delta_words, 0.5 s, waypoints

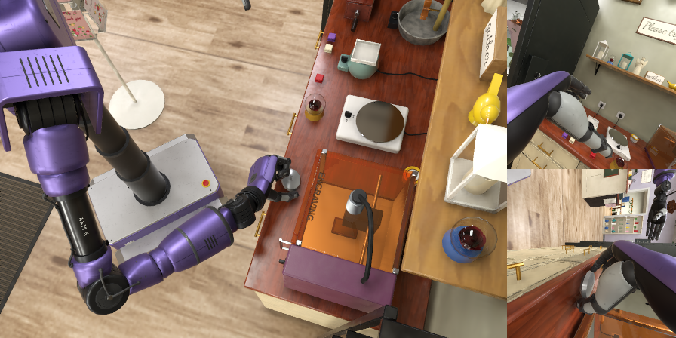R 4 1560 598, 71 68 17, -23 0 97, 65, tips 27 19 218, 27 144 219, 11 76 130, -17 70 115, -37 69 105. L -49 1216 1223, 55 36 -75, -83 32 -46, 168, tips 26 18 216, 37 -182 218, 7 -183 219, -22 -184 213, -49 -181 180. Camera 2464, -8 92 38, 100 8 0

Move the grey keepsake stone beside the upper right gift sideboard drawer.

R right 0 close 22t500513500i500485500m500500497r500501498l500500498 L right 0
